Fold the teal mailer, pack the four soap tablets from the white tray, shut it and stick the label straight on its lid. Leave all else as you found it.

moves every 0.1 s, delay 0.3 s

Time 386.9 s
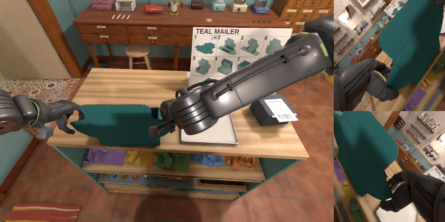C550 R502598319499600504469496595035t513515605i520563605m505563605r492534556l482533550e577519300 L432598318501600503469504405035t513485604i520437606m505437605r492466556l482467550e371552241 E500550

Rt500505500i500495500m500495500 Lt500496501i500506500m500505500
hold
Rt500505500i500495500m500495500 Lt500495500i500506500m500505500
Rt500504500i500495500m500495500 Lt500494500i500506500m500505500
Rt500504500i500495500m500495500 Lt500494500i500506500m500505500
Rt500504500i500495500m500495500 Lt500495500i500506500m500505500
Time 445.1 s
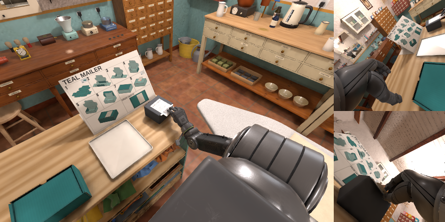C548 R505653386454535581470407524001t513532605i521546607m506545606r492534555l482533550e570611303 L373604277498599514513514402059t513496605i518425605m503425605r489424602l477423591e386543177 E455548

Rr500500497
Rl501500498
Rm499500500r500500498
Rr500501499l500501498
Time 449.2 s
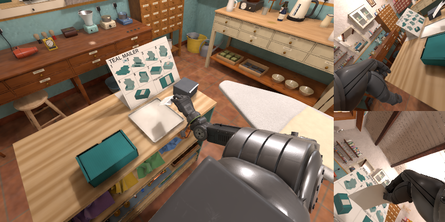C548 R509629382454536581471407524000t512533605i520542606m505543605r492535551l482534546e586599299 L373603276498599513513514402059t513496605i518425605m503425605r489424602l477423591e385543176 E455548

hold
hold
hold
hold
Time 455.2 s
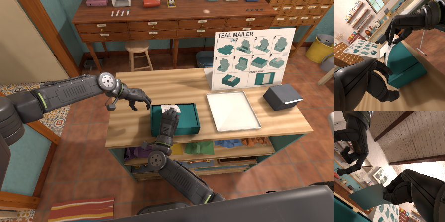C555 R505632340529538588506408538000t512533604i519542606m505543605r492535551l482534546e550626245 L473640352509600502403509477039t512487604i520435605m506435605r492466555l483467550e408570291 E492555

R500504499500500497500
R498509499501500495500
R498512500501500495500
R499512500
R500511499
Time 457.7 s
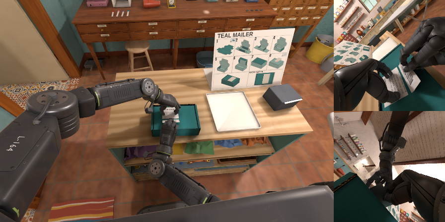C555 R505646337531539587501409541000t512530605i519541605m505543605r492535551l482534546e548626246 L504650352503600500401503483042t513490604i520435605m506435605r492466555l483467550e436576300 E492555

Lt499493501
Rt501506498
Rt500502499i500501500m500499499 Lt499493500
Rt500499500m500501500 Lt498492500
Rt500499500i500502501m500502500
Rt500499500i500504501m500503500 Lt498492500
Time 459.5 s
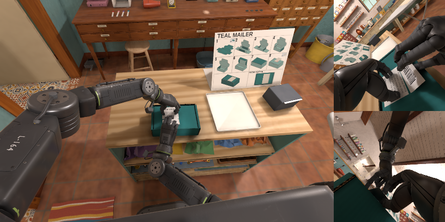C555 R505646338531539587501409541023t512520603i520556605m505556605r492534555l482533549e548627246 L504650353502600500401502483041t513489605i520435605m506435605r492466555l483467550e436576301 E492555

Rt502498501
Lt498487498
R501501499
R501500493t503498501
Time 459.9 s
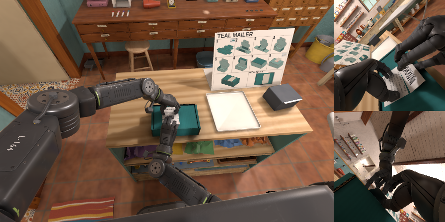C555 R505646338531539587501409541024t512520604i520556605m505556605r492534555l482533550e548627246 L504650353502600500401502483041t513488605i520435605m506435605r492466555l483467550e436576301 E492555

R502499482t503499501
R503496463 Lt498487499
R505493450e511498457
R505493456t499500500e508498462 Lt498486499
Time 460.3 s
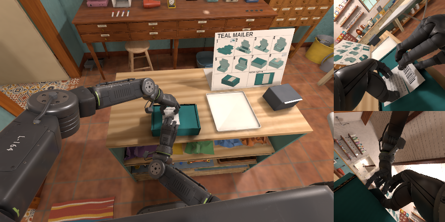C555 R505646336531539587500409541023t514520605i520556605m505556605r492534555l482533550e548627246 L504650352502600500401502483040t513488604i520435605m506435605r492466555l483467550e436576301 E492555

Rt498503499
hold
hold
Rt499501500 Lt499486498
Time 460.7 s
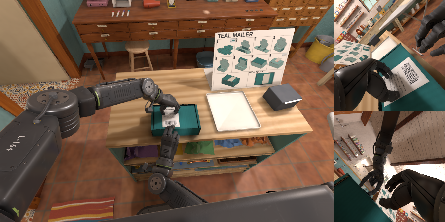C555 R505644324531539586501409541024t514519605i520556605m505556605r492534556l482533550e551626236 L504650353502600500401502483040t512488605i520435605m506435605r492466555l483467550e436576301 E492555

hold
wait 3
R501501502
hold
Lt499486498
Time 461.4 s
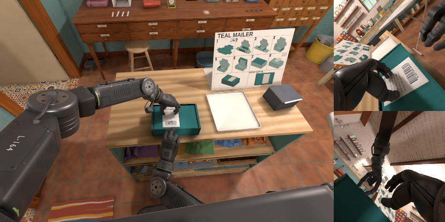C555 R506644322531539587501409541021t513522604i520556605m505556605r492534556l482533550e552626233 L504650353502600500401502483040t513487605i520435605m506435605r492466555l483467550e436576301 E492555

hold
Lt499485498
hold
R502500501
R514498502500498500500 L502504500
R536493505500495500500 L502495500
R557488507500492500500 L503491492
R570483508501490500500 L505489478t500492499
R562483505501490500500 L505494469t501507501
R541487502e547487500 L503505473t501512502
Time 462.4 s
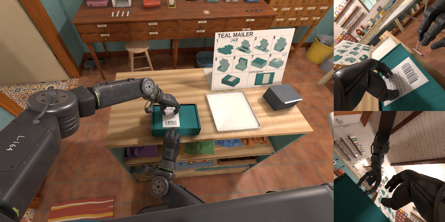C555 R509643322530539587500409541021t513522604i520556605m505556605r492534556l482533550e555626232 L504650352502600500401502483033t512481604i520435605m506435605r492466555l483467550e436576301 E492555

L501511484t501512501
hold
L499502498
L499493498e498492502
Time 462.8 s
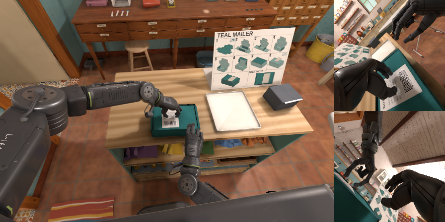C555 R526639324521539590496409541021t513522604i520556605m505556605r492534556l482533550e574622228 L505648345503600501401503483032t512480604i520435605m506435605r492466555l483467550e430572300 E492555

R508498500500499500500 L499489495t500504501
R522494501500497500500 L500489489
R536490502500494500500 L501493482t500501500
R545488504500493500500 L501496478t500499500
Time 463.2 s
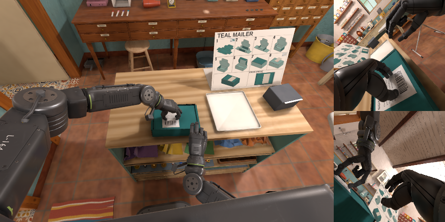C555 R528638324520539590495409540021t513522604i520556605m505556605r492534556l482533550e577621229 L505650344503600501401503483037t512485604i520435605m506435605r492466555l483467550e430573300 E492555

R541489504501493500500 L501502480
R527493503 L501510486
R513496501 L500514492
R504498500500500500500
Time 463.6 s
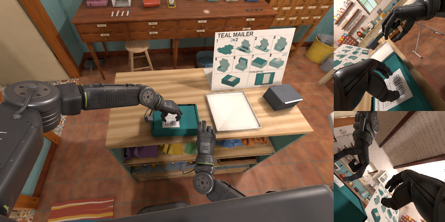C555 R537636325516539591494409541021t513522604i520556605m505556605r492534556l482533550e586617228 L505647340504600501401504483040t512487604i520435605m506435605r492466555l483467550e428569300 E492555

L499502498
L499493498
L499490510t501501500
L498490530e510506501
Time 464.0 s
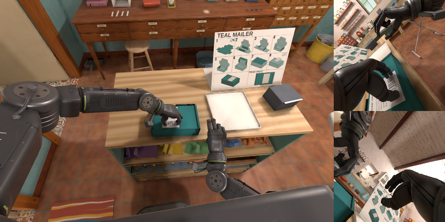C555 R543635326512539591492409540021t513522604i520556605m505556605r492534556l482533550e593613229 L505649337504600501401504483039t512487604i520435605m506435605r492466555l483467550e427570300 E492555

L496495548e524517501
L496499560
L496505553
L497513535
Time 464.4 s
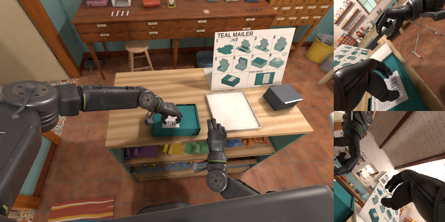C555 R543635326513539591492409540021t513522604i520556605m505556605r492534556l482533550e593613229 L505648340503600501401503483039t512487604i520435605m506435605r492466555l483467550e427569300 E492555

L498516516
hold
L498506500
hold
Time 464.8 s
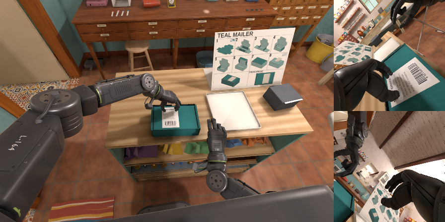C555 R543635326513539591492409540021t513522604i520556605m505556605r492534556l482533550e592613229 L504648356504600500401504484039t513487604i520435605m506435605r492466555l483467550e439576300 E492555

Lt499500501
hold
hold
L499506499t498501501
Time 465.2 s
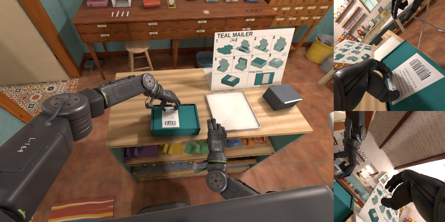C555 R543635326513539591492409540021t513522604i520556605m505556605r492534556l482533550e592613230 L504650358503600500401503483039t513486604i520435605m506435605r492466555l483467550e442578300 E492555

hold
Lt497501500
hold
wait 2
R498499499 Lt496501500
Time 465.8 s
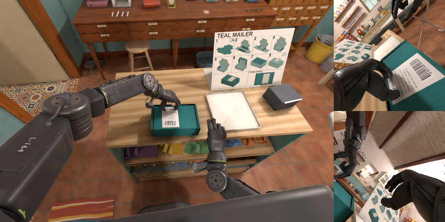C555 R543635327513539591492409540021t513522604i520556605m505556605r492534556l482533550e592613230 L504650358503600500401503483039t514487604i520435605m506435605r492466555l483467550e442578301 E492555

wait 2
R498500500 Lt496500501
hold
Lt495500501
hold
L498505499
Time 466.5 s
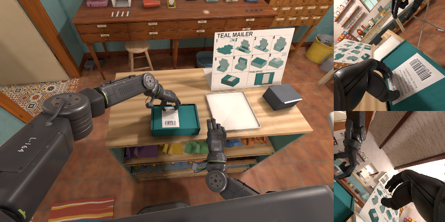C555 R543634326513539591492409540021t513522604i520556605m505556605r492534556l482533550e592613230 L504650358503600500401503483039t514487604i520435605m506435605r492466555l483467550e442578301 E492555

L498496500t495501500
L496484499
L482474497
L463466491t501500499e448473500
L447465486t503500499
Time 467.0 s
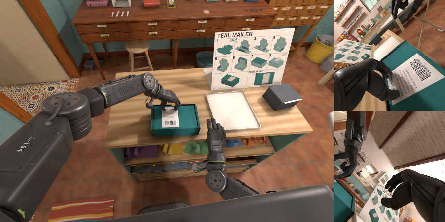C555 R543635326513539591492409540021t513522604i520556605m505556605r492534556l482533550e592613229 L504650358503600500401503483039t511486605i520435605m506435605r492466555l483467550e442578300 E492555

L437466484
L433471483500496497500t502500500
L431475482500491495500e430483471
L430479481501488493500e430486463
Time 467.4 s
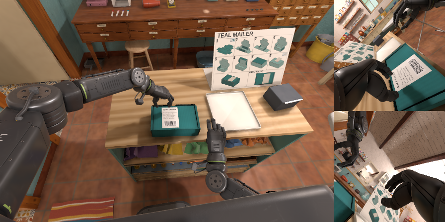C555 R543635326513539591492409540021t513522604i520556605m505556605r492534556l482533550e592613228 L496642356503600501401503483039t510487604i520435605m506435605r492466555l483467550e429571300 E492555

L430481479501486492500e434488458
L430481478502485492500e438491452
L432482479502485492500e445493450
L448486484501489494500
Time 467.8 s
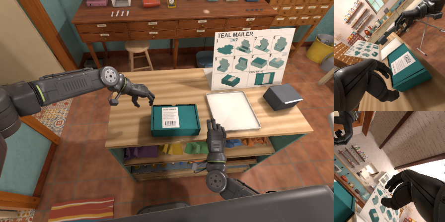C555 R543634326513539591492409540021t513522604i520556605m505556605r492534556l482533550e592613228 L474633351508600503403508475039t512487604i520435605m506435605r492466555l483467550e408565293 E492555

L468492490
L486496495500497498500
hold
hold
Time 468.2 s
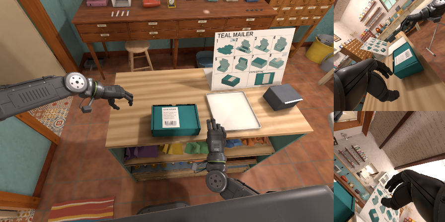C555 R543634326513539591492409540021t513522604i520556605m505556605r492534556l482533550e593613229 L455628346515599507409517462039t512487604i520435605m506435605r492466555l483467550e391563279 E492555

hold
hold
hold
hold
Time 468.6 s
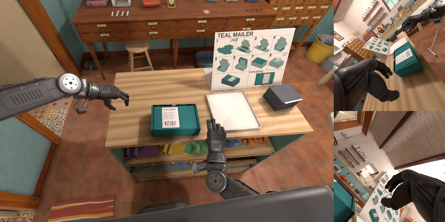C555 R543635326513539591492409540021t513522604i520556605m505556605r492534556l482533550e592613229 L453628345516598507410517460039t512487604i520435605m506435605r492466555l483467550e388563276 E492555

hold
hold
hold
hold
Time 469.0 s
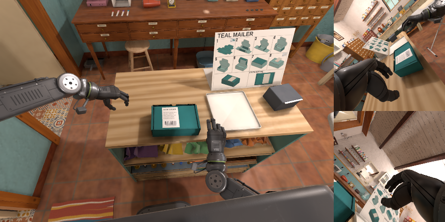C555 R543634326513539591492409540021t513522604i520556605m505556605r492534556l482533550e593613229 L453628345516598507410517460039t512487604i520435605m506435605r492466555l483467550e388563276 E492555

hold
hold
hold
hold
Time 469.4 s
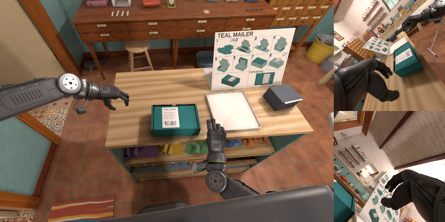C555 R543635326513539591492409540021t513522604i520556605m505556605r492534556l482533550e592613229 L453628345516598507410517460039t512487604i520435605m506435605r492466555l483467550e388563276 E492555

done
